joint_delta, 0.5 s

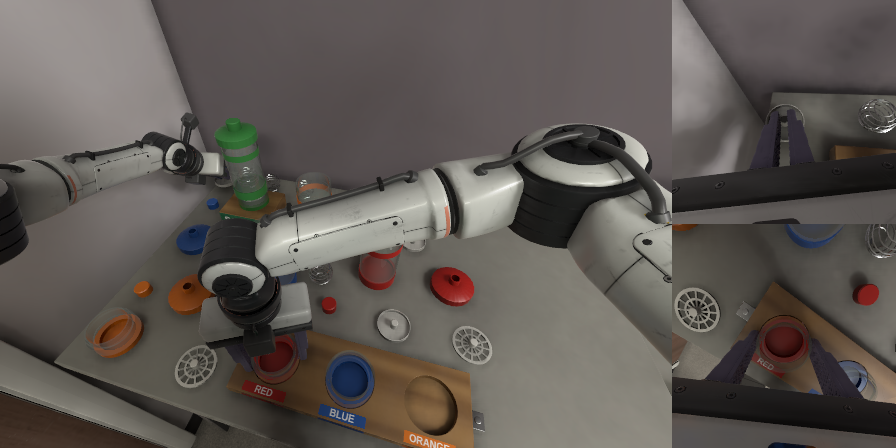R joints 90 -8 -104 93 90 -76 86, 318 112 33, 0 0 -100, 26 -97 0, 76. L joints 82 30 -107 40 89 -27 18, 792 357 44, 71 0 -71, 0 -100 0, 11. Torso joints 391. Base. Head 3 45. Camera 151 4 512, 70 4 -71, 5 -100 0

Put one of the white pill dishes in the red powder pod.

R513503514505513488500519 L654548487595514372516489 B500500500
